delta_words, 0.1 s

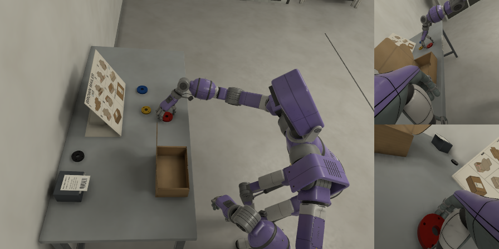R 17 1260 1095, 0 100 0, -83 0 -56, 72, tips 15 2 125, 21 89 125, 4 90 125, -13 90 121. L 267 1091 452, 0 100 0, 42 -1 -91, 41, tips 15 -19 124, 21 -75 125, 4 -75 125, -12 -76 121. Base. Camera 2054, 8 77 63, 99 -11 0

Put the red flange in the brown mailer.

R down 1 tipaway 0 close 1t500497500i499500500m500492500r500493500 L close 1t500500500i500500500m500500500r500501500 B500500500
